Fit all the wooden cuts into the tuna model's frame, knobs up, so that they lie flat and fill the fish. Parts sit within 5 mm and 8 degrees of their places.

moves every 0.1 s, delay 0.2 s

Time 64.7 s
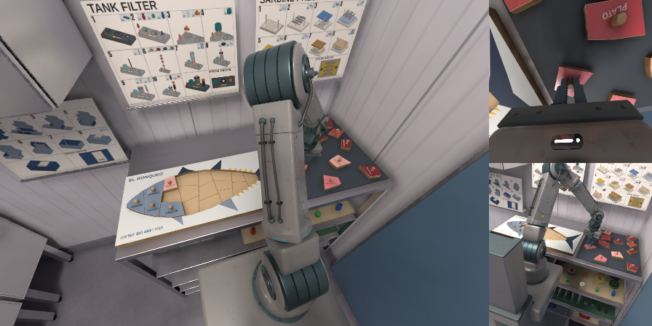C548 R556653378500600500600500509012e513536327 E483549

R488477496500503500500
R477478493500505500500
R465482490499508500500e484488473
R451487487500511500500e480489470
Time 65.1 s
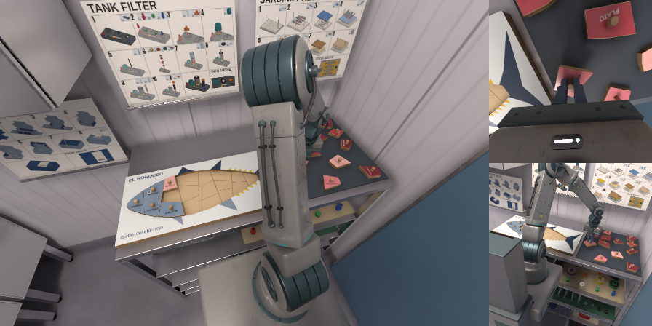C548 R552644377500600500600500506012e511531318 E483549

R441493485500513500500
R437497483500513500500
R437499483499514500500
R436500483499514501500
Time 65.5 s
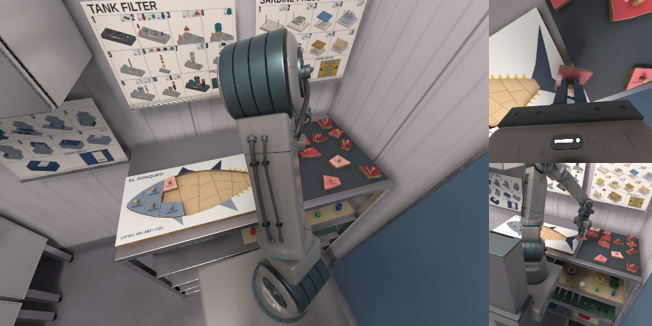C548 R531639371501600501599500489012e503527305 E483549

R436500483500514501500e482499475
R437500483500514501500
R437500483500514500500
R437500483500514500500
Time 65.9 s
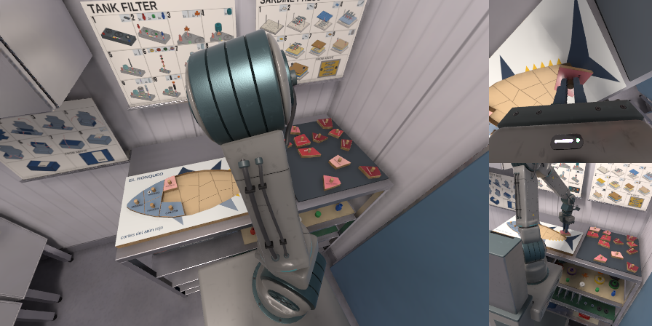C548 R504639364500600500595500469012e495526294 E483549

R436500483500514500500
R436500483500514501500e472509481
R436500483500514501500
R437500483500514501500
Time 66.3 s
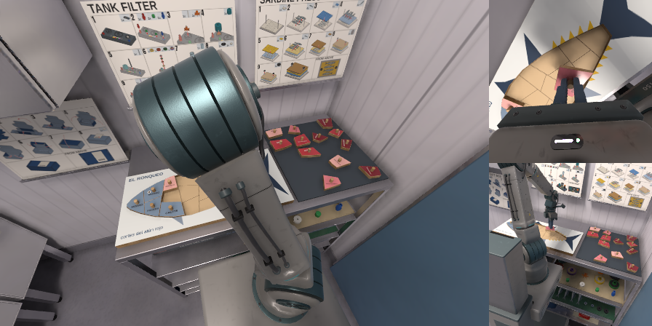C548 R476639356501600500587499450012e485528285 E483549

R438500483500514500500
R444502485500513500500
R450505487500511501500e473518487
R461509490500509501500
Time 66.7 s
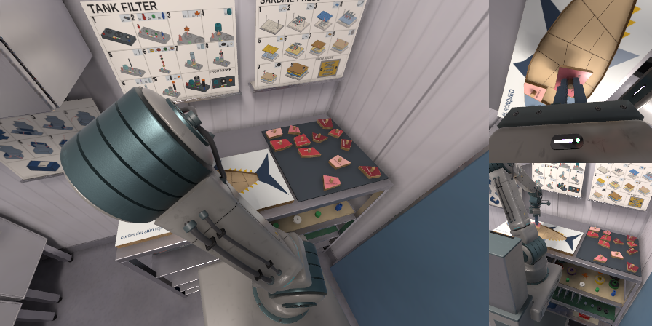C548 R450639349501600500575499434012e473535278 E483549

R471512492500507501500
R481513495500504501500
R488512498500502500500
R494507499500501500500
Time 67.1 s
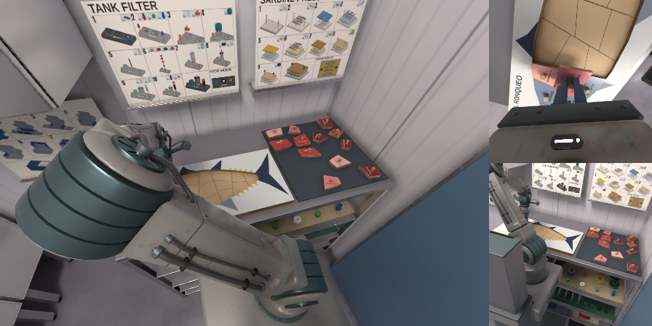C548 R435643345500600500566500425012e465541275 E483549

hold
R501500500
R501500500
R500501500
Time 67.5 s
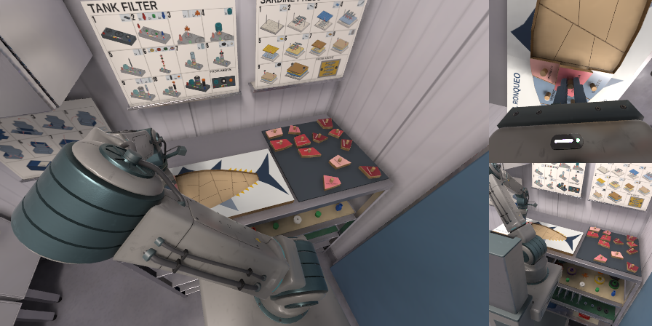C548 R432646344500600500565500424012e463542275 E483549

R501504500500501500500
R502508501
R502510501
R501510500
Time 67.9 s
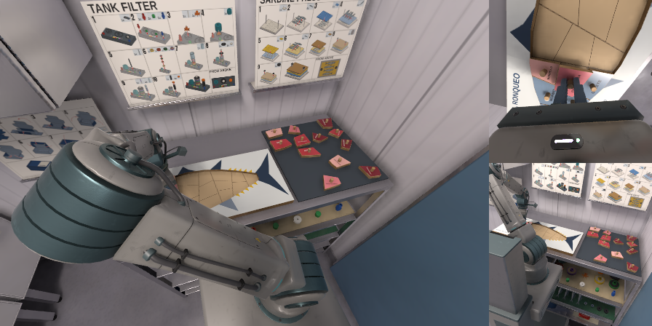C548 R432647344500600500564500424012e462543276 E483549

R498509499
R496507499
R496505499
R499503500
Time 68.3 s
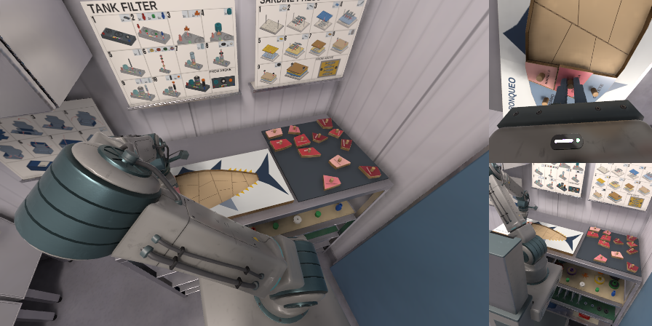C548 R432651344500600500564500423012e460545276 E483549

hold
hold
R500500500500500500521
hold
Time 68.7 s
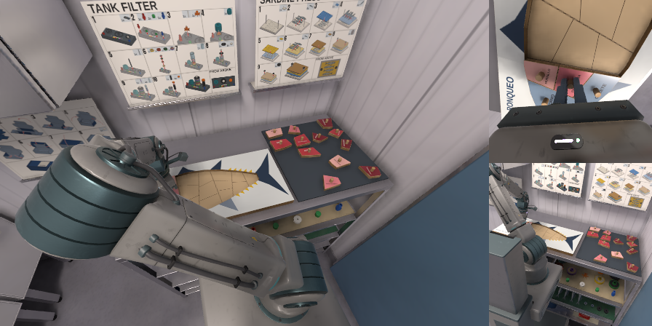C548 R431652344500600500564500424012e460545277 E483549

hold
hold
R500496500
R501488500
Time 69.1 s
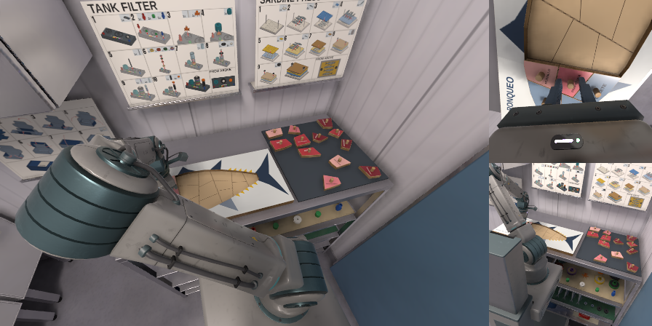C548 R431653344500600500564500424033e460545277 E483549

R504482502
R509482505500501500500
R519486512500502500500
R530490519500502500500e508493510
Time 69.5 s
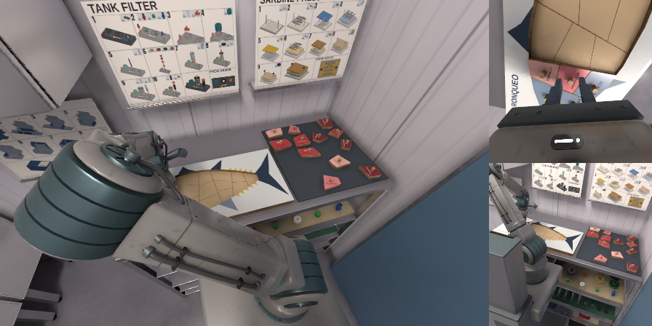C548 R433646345500600500564500423033e463542276 E483549

R541494527500503500500e508494516
R550498533500503500500
R556500537500504500500
R558500537500504499500
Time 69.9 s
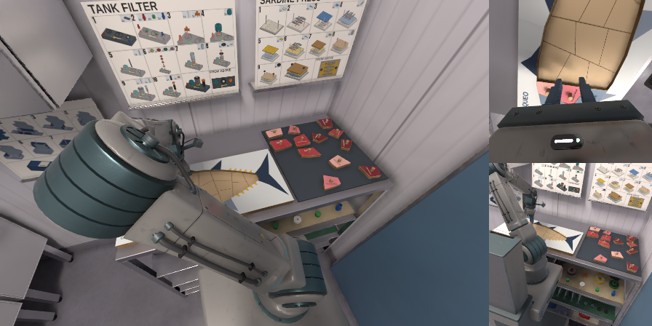C548 R449644356499600500561501421033e468539283 E483549

R557500537500504499500
R557500537500504500500e509503534
R558499538500504500500
R557499537500504500500
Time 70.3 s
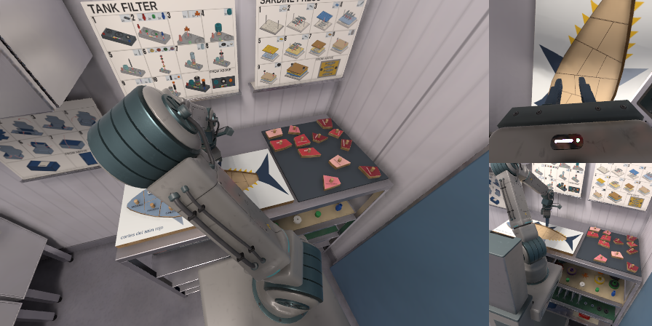C548 R474644372500600500556500417033e472539297 E483549

R557500536500504500500
R557500537501504500500
R557500537501504499500e515514540
R557500537500504499500e516517541
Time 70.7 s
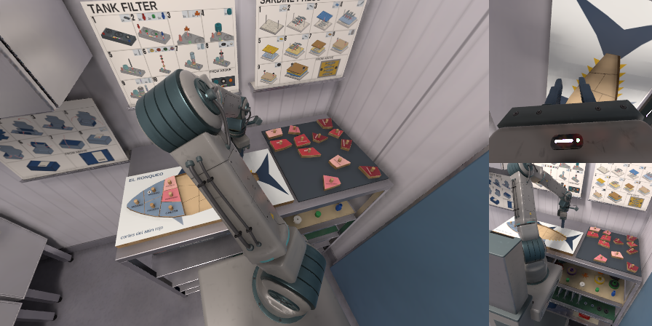C548 R498644388499600500551500414033e479541314 E483549

R557500537500504500500e521518542
R557500537501504500500e525518541
R554500534501504500500e526518538
R546500530500503500500
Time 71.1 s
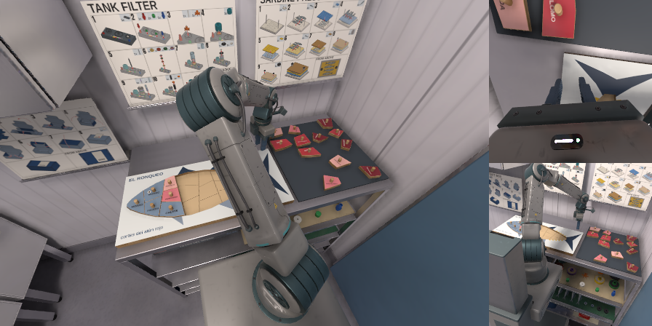C548 R522643404500600500546500411033e487549331 E483549

R537501524500502500500
R528504518501502500500
R518506512
R511506508
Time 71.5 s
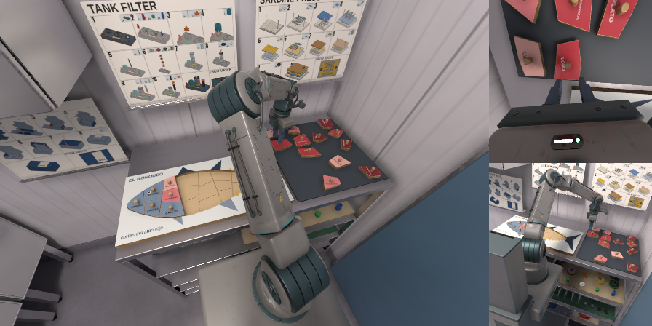C548 R539645414500600500543500410033e497556343 E483549

R506505504
R503502501
hold
hold
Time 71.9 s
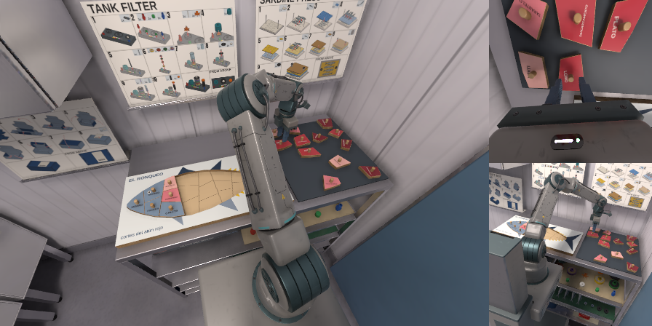C548 R542647417500600500542500409033e499558346 E483549

hold
R499508500
R499515500
R499517500
R500514500
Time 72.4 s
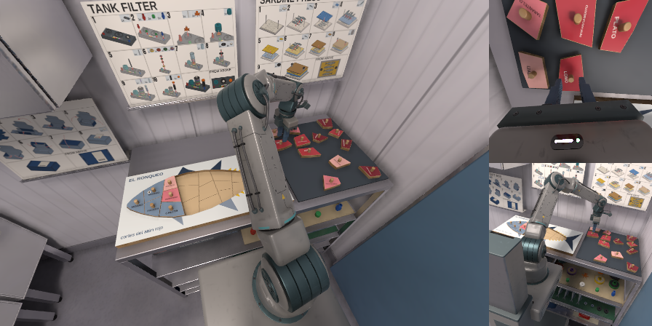C548 R542649417500600500542500409033e499559347 E483549

R500509499
R500504500500501500467
hold
hold
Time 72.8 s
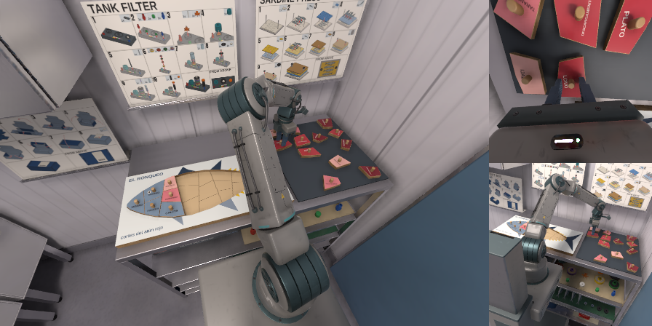C548 R542654416500600500542500409033e499560348 E483549

hold
R500498500
R500491500
R500483499500499500500
R498478498500497500500e497492493
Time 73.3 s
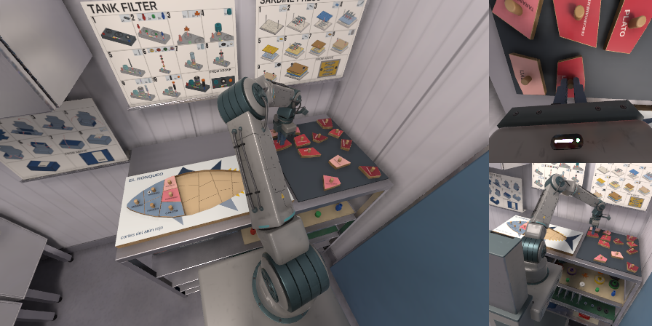C548 R542653417500600500542500409012e499560347 E483549

R494477496500494500500
R486479493499489500500
R480481490500483500500
R472487486500477500500
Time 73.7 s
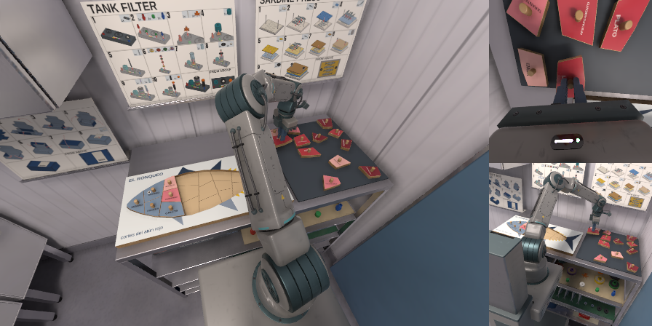C548 R540644415500600500547501412012e498555343 E483549

R467492483500472500500
R465497482499469500500
R465499482499469500500
R464500482500470500500
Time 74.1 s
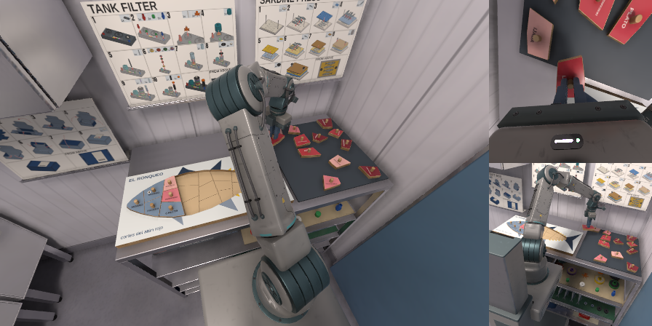C548 R528639409500600501576501434012e494547333 E483549

R464499482500470500500e492487478
R465499482500469500500
R465500482500469500500
R465500482500470500500
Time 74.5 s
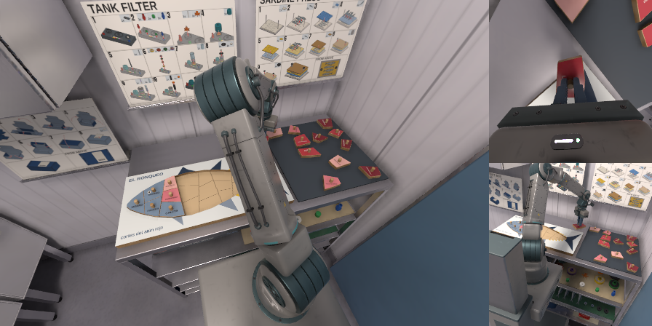C548 R513639402500600500597500474012e492541324 E483549

R465500481499470500500
R464500482499470500500
R464500482500470501500
R465499482500469501500
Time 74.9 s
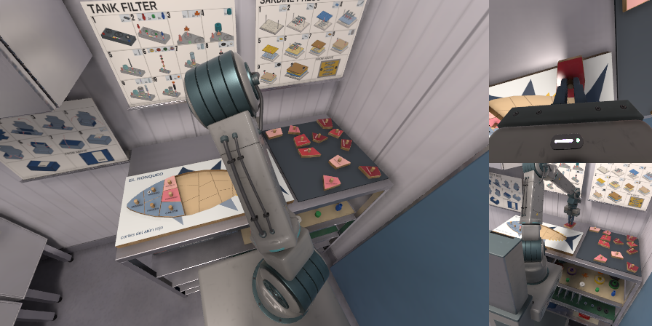C548 R498639394500600500598500520012e491536317 E483549

R465499481500469500500e496495486
R465500482500470500500
R464500482500470500500
R465500482499470500500
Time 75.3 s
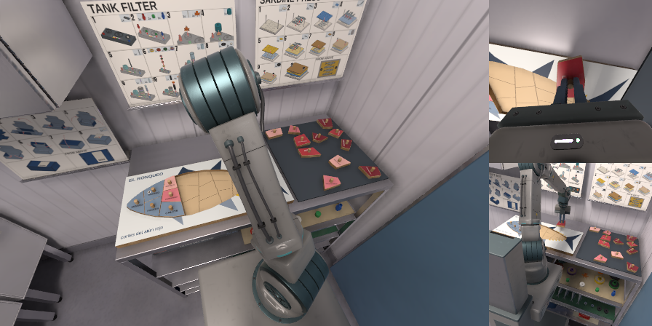C548 R482639386500600500579500561012e490534311 E483549

R465500482500469500500
R464500482500469500500
R465499482500470500500
R465499482500470500500
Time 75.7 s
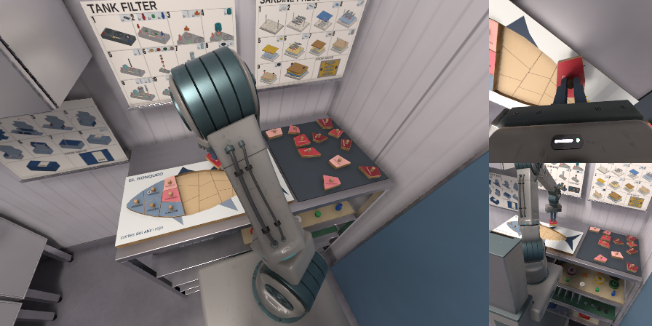C548 R467639378500600500544500590012e490532307 E483549

R465500482500470501500
R468502484500473501500
R473505487500476500500
R478509489500481500500
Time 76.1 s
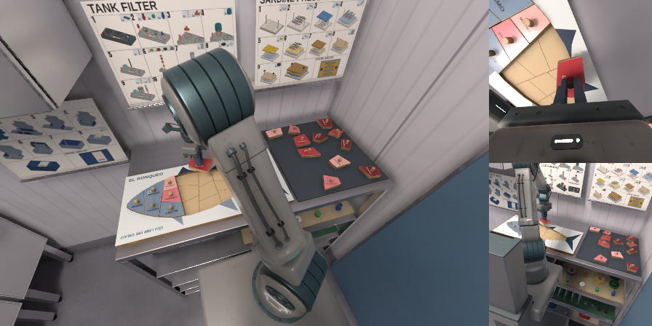C548 R452639370500600500501500600012e488532305 E483549

R483512491499486500500e489506501
R490513494500491500500
R494513496500494500500
R497508498
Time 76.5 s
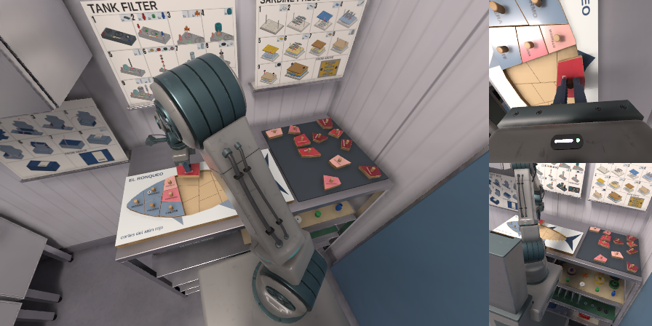C548 R444643366500600500476500597012e484535306 E483549

hold
hold
hold
R500504499
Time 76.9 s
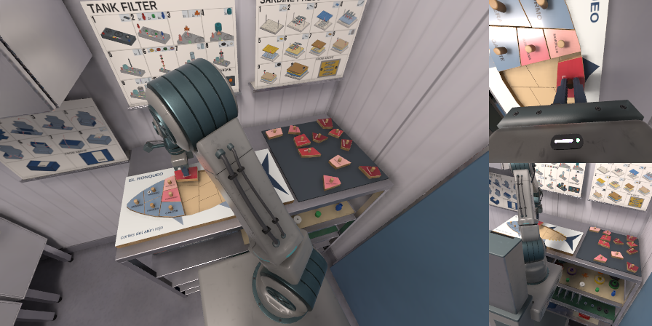C548 R442646365500600500472500596012e483535306 E483549

R499508498500501500500
R499510499
R499510500
R499508501
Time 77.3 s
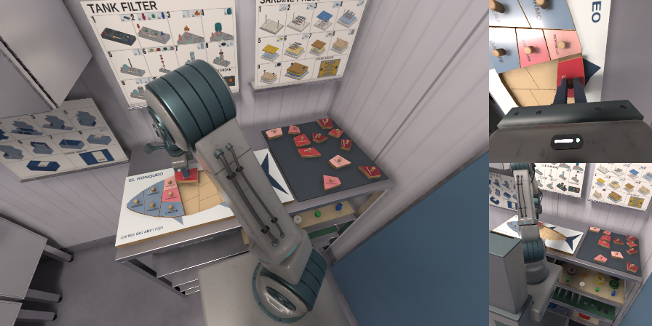C548 R442649364500600500473500596012e482536307 E483549

R499506502
R499505502
R500504501
hold
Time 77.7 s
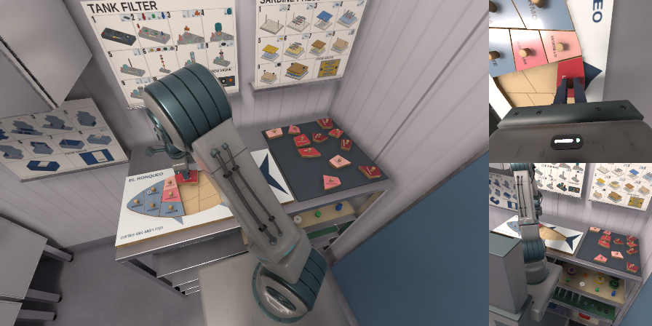C548 R442652365500600500473500596012e480538309 E483549

R500500500
hold
hold
R500500500500500500522
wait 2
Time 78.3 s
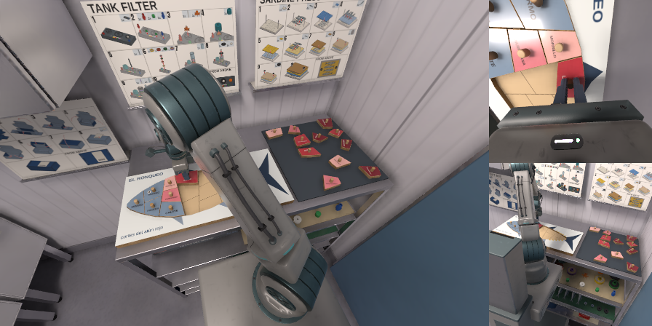C548 R442652365500600500473500596012e480538309 E483549

hold
R500496500
R500488500
R503482502500502500500
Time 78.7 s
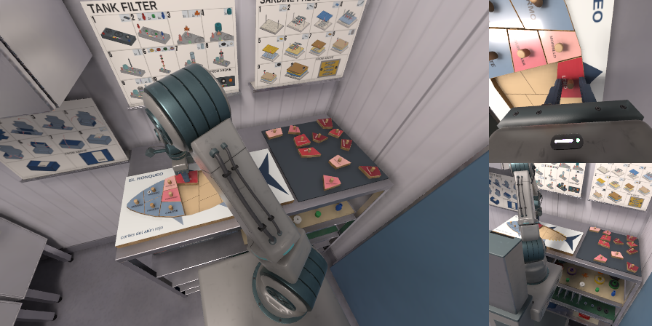C548 R442652365500600500473500596034e480538308 E483549

R509482505500504501500
R519486511500507502500
R531490516499512503500
R542494523499516504500
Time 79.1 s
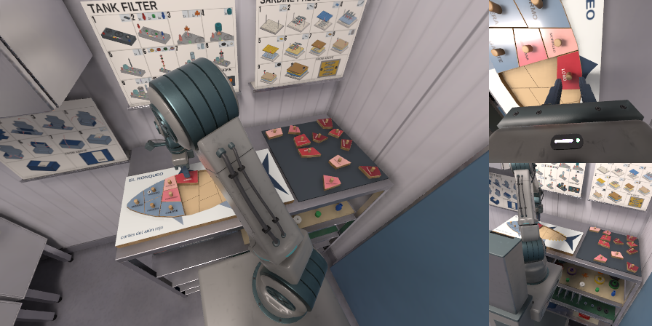C548 R445645367499600500479500598034e485535307 E483549

R551498529500520504500
R556500532500522505500e519497512
R557499532500523505500e518499513
R558500533501523505500e519500515
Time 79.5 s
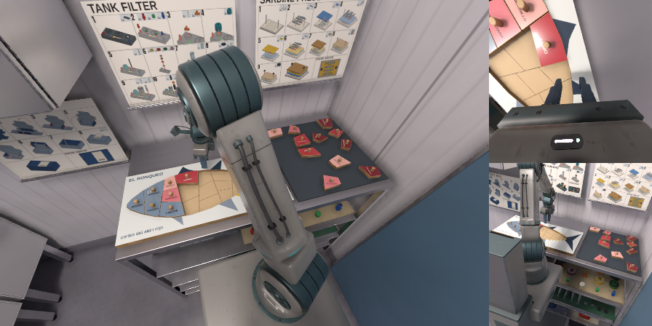C548 R466644379492600501507500600034e493533311 E483549

R559500534502523505500e519502517
R559500534502523505500
R558499534502523505500
R558500533503523504500
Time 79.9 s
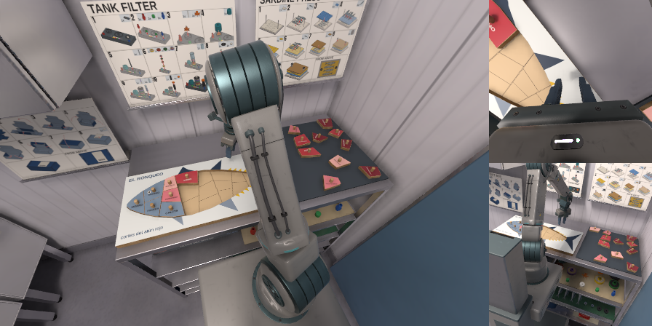C548 R490644393486599506540500592034e501534319 E483549

R558500534503523504500
R558500534503523504500
R559499534504523503500e517512522
R560499534505523503500e516514521
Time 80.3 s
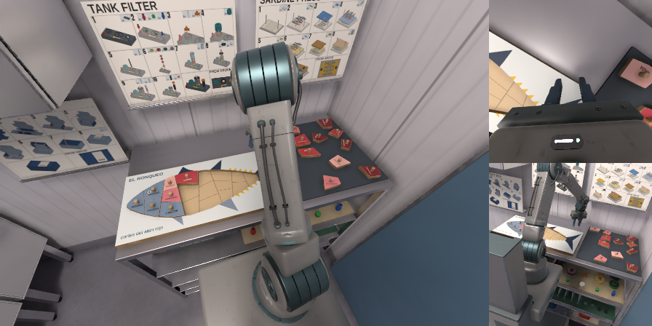C548 R515644408483597515568501573034e510537328 E483549

R559499534505523503500
R560500535505523502500
R560500535505523502500
R560500534505523502500
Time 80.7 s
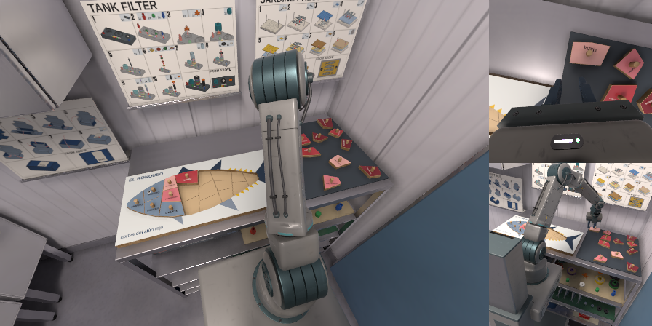C548 R541643423486595527589500546034e518543337 E483549

R561499534506523501500
R561499534506523500500e518526524
R560499534506523500500e518530524
R560500534506523500500e522533524
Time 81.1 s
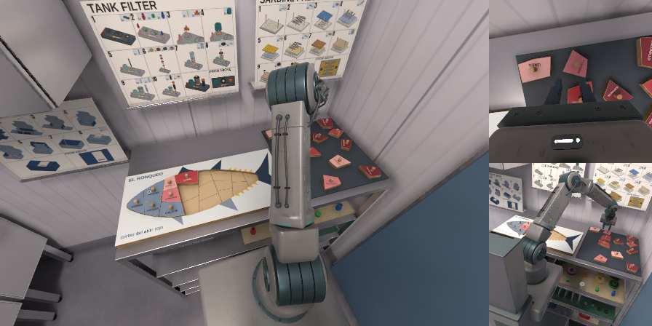C548 R567643437495593537599500514034e527553347 E483549

R561499534506523500500e525537523
R558499531505521499500
R550500528505518498500
R539501522504515498500
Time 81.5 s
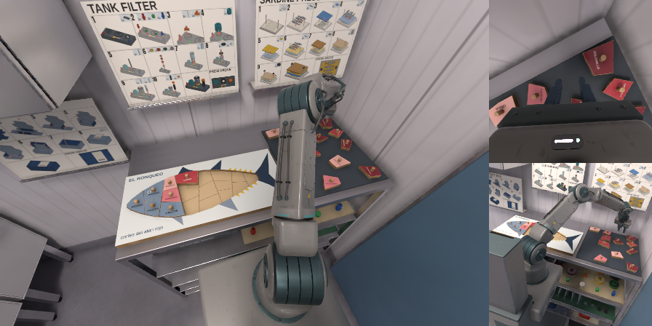C548 R592643451508590543598500481034e537569357 E483549

R529503517503512499500
R520504512503508499500
R513506507502505499500
R506504504
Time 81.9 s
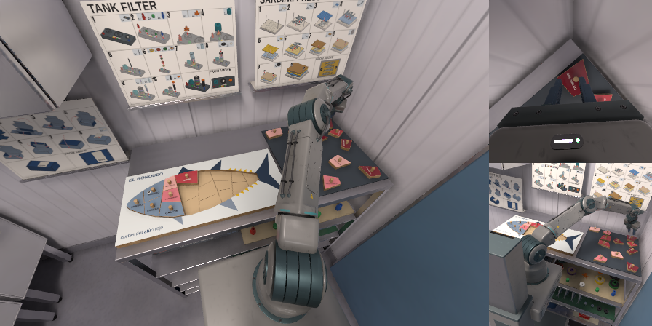C549 R606644459517588544593500464034e546582361 E483549

hold
R501500500
hold
hold
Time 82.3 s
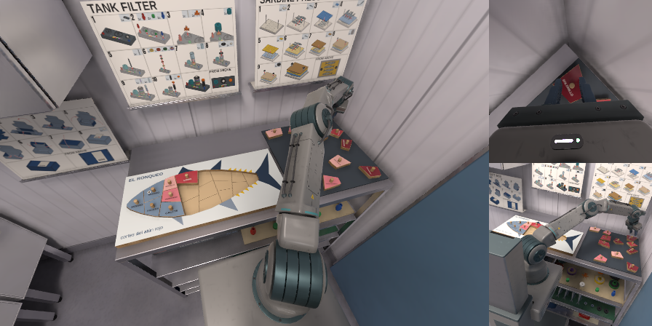C548 R608645460519588545592500462034e547584361 E483549

R500507500
R500514499
R500517499
R500514500
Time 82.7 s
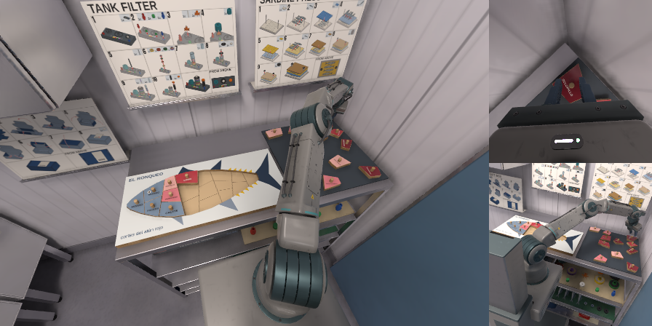C548 R608648460519587545592500462034e547584362 E483549

R500508500
R500503500500500500467
hold
R500500500
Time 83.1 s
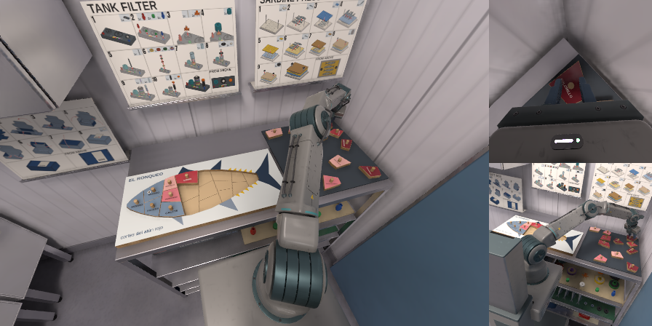C548 R608652460519587545592500462019e547586362 E483549

hold
R500499500
R500492500
R499483499
R495477497500499500500
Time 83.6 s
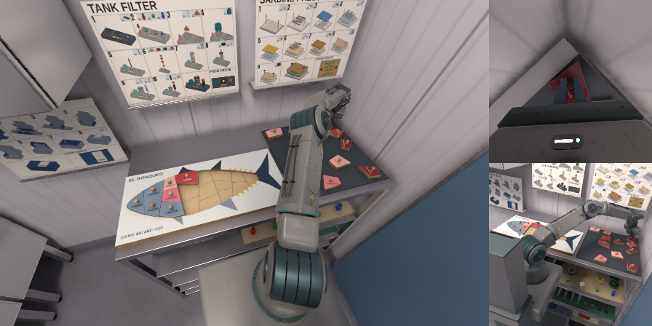C548 R608651459518588545592500462012e547585362 E483549

R489476493500497500500
R478478486500493500500e478467491
R467481479500490500500
R454487471500486500500
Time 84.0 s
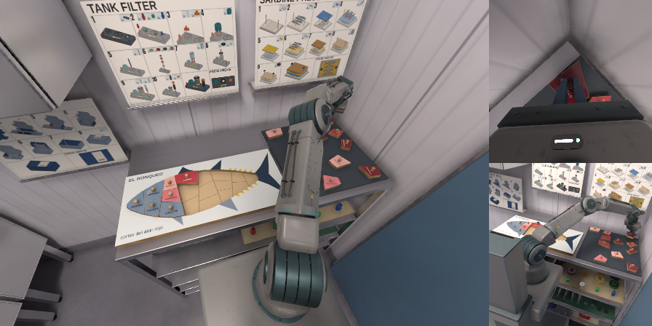C548 R603642456516587546594500467012e542576359 E483549

R445493465499483500500
R441497462499481500500
R440499462499481500500e480458467
R441500462499481501500e483463467
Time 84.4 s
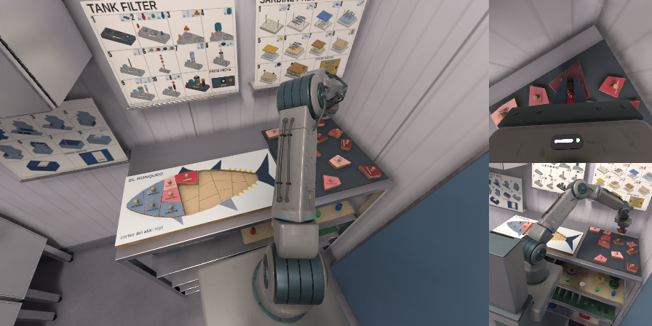C548 R581638443506587549599499489012e531554348 E483549

R441500462499481501500
R441500462500481501500
R440500462500481500500
R441500462499482500500
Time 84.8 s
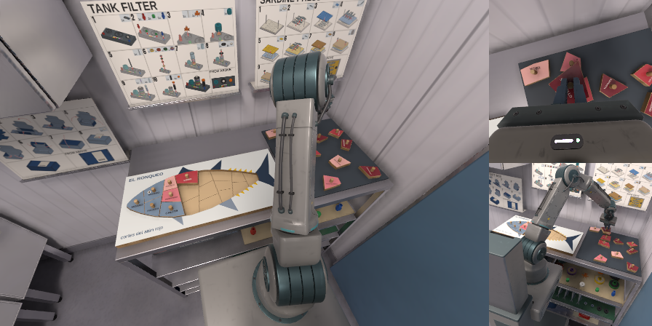C548 R556638426492587548599500517012e525539333 E483549

R441500462499482500500
R441500462499481501500
R441500461500481501500e492486473
R441500461500481500500
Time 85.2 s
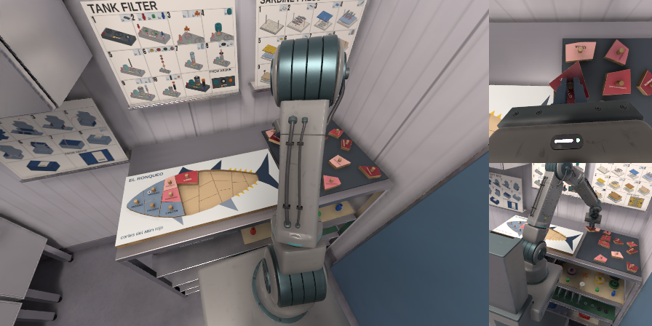C548 R531638410479587544590500543012e523530319 E483549

R442500462499481500500
R442500462499481500500
R442500461500482501500
R442499460500482501500
